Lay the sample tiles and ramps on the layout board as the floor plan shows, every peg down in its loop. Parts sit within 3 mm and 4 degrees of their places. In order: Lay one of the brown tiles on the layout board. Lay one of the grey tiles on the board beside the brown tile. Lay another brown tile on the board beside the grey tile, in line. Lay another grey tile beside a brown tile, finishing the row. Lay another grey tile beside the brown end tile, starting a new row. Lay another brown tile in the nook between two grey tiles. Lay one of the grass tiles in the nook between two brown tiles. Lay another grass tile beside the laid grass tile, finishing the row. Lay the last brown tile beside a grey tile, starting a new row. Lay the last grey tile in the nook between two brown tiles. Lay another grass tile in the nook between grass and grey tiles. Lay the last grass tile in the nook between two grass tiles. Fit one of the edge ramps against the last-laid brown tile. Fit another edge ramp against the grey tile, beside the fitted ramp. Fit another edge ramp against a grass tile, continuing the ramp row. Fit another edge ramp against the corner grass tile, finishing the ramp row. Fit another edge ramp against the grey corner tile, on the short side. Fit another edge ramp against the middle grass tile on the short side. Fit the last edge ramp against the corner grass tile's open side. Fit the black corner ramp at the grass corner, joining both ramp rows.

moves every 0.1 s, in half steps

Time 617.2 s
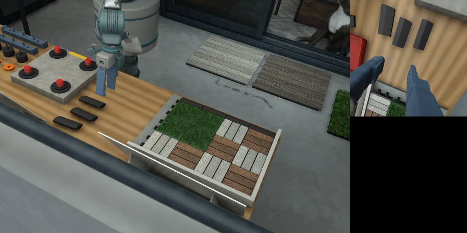C543 R449698492495599488541513590053e450582579

R395496477509498496500
R395504477509498496500
R395512477509498498500
R396526477509498498500
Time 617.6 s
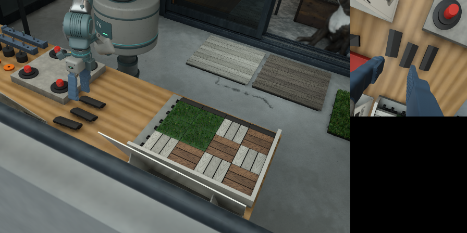C543 R427699487498600495540505592053e437591574

R404540479509498498500
R424558485
R447568489502500500500
R472556496
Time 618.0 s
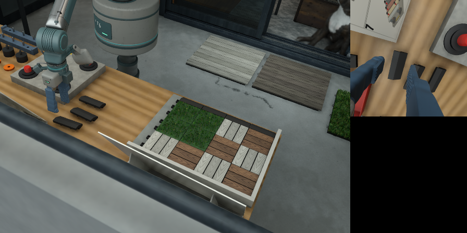C543 R410711483500600500539500592053e428607568

R490538500500500500500
R500516502
hold
hold
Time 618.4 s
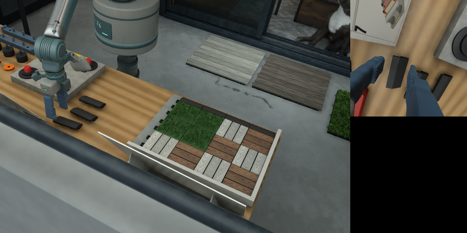C543 R409716482500600501539499592053e427612566

hold
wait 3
R501494504
hold
hold
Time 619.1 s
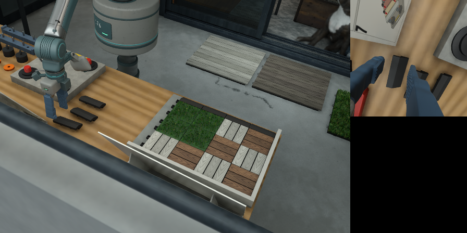C543 R409716482500600500539500592053e427611567

R499498504
R499500504
R500514502
R500530502
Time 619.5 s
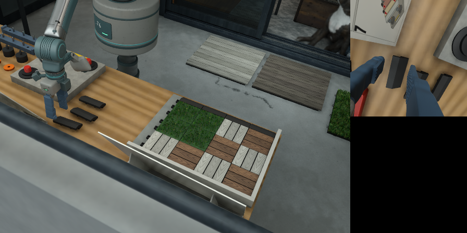C543 R409717482500600500539500592053e427612566

R500544502500498500500
R499548504
R500538502
R498520500
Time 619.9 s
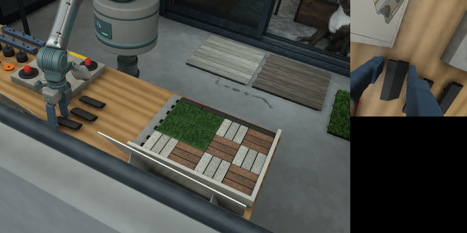C543 R409727482500600501538499593053e426619565

R500504502
R499500504
hold
R501498504500498500460
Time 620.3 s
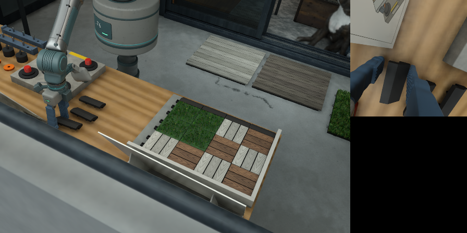C543 R408728482500600501538499593053e426620564

R501496504500498500460
R502496502498500502460
R500496502498500502460
R499496504500500500490
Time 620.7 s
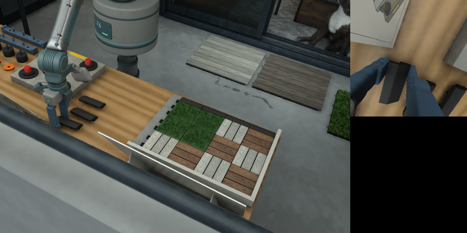C543 R409728482499600500537500593042e426620564

R499496504500500500490
R499496504500500500490
hold
R502498502
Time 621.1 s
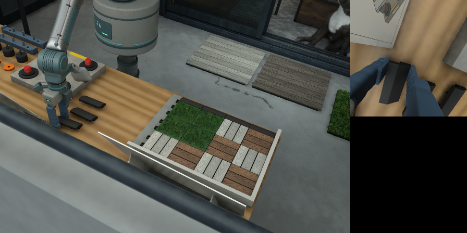C543 R408728482500600500537500593042e426620564

hold
hold
R499496504
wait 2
R502482502
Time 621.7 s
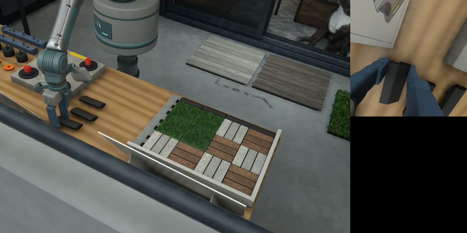C543 R408728482500600500537500593042e426620564

R506466501
R528452491498494500500
R553450480496484501500
R575462470491460502500
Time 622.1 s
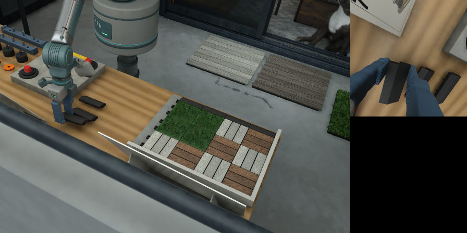C543 R414720479499600499532501595042e430615565

R587478464485438503500
R593490462480424500500
R598494461478418496500
R602496461479416494500
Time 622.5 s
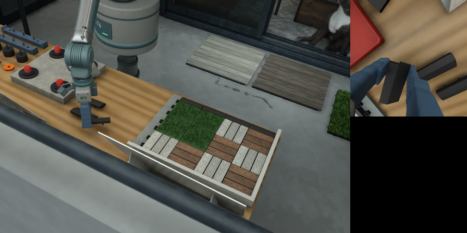C543 R436718469504599486474515595042e439613564

R604496460480416490500
R604496462480416486500
R603496464483418484500
R595496466487430485500
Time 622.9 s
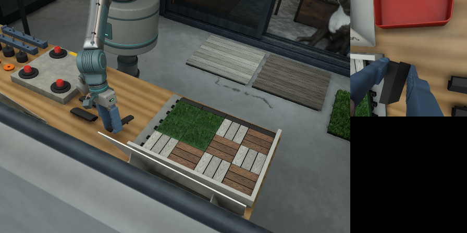C543 R458718461522596481427529561042e444620562

R584496470491444486500
R563502480494464491500
R540506492495484493500
R520506500
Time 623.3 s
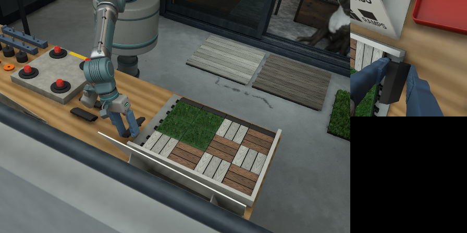C543 R469719456531594484417535543042e448640560

hold
R500496508500500500500
R498494508
hold
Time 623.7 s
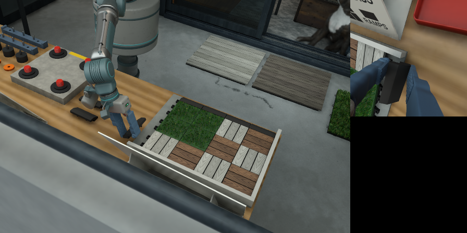C543 R470719455531594484417535543042e448645560

hold
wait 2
R502496509
R504498509
hold
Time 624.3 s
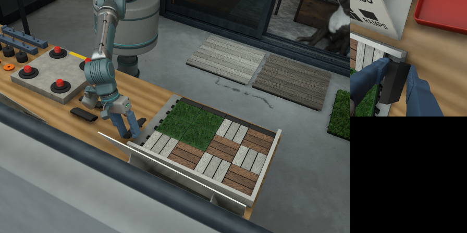C543 R470719455531594484417535543042e448648561

hold
hold
hold
Re502492500
R502494513 B502500500
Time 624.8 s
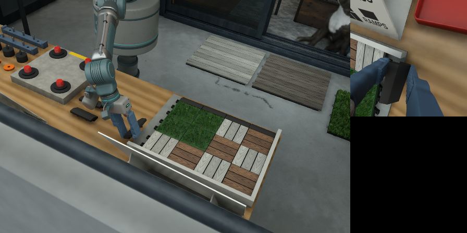C543 R470720455531594484417535543042e448647561

R505494517 B504501500
R508492520 B507502500
R511496525 B510502500
R513496527 B512502500
